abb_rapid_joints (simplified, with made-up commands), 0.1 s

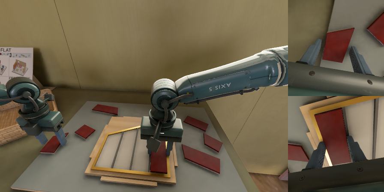R joints 117 22 -113 114 -71 70 -90, 366 -51 42, 0 0 -100, 11 99 0, 48. L joints 120 65 -123 111 -81 80 -142, 416 322 30, 0 0 -100, -6 -100 0, 63. Torso joints 267. Base. Camera 119 -1 397, 85 -1 -52, -1 -100 0
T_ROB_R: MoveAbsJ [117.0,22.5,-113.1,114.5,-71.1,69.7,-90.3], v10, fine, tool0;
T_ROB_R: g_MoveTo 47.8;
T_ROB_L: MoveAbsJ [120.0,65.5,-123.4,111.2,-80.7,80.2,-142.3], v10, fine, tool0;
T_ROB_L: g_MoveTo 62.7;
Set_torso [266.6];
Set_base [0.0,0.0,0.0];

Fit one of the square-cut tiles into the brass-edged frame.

T_ROB_R: MoveAbsJ [116.9,22.4,-113.2,114.5,-71.3,69.6,-90.2], v10, fine, tool0;
T_ROB_R: g_MoveTo 62.8;
T_ROB_L: g_MoveTo 40.7;
Set_base [-0.2,0.0,0.0];
